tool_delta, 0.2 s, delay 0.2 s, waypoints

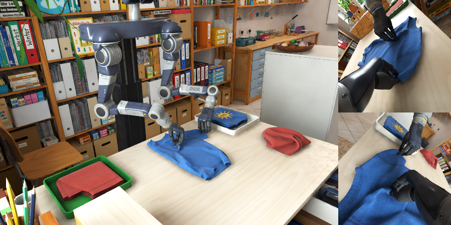R 1 694 1246, -4 100 -2, 90 4 43, 0, tips 17 42 125, 24 54 126, 4 49 125, -13 47 122, -28 49 109. L 167 694 1373, 1 100 0, 53 0 85, 0, tips 16 -43 125, 23 -56 126, 3 -46 124, -12 -47 122, -28 -49 109. Base. Camera 717, -2 38 92, 100 5 0

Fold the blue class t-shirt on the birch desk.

R501499500501500500500t503534482i496480491m501492496r500500500l500501500 L510505497500500498500t503468483i496519492m502506496r500499500l500499500 B499500500
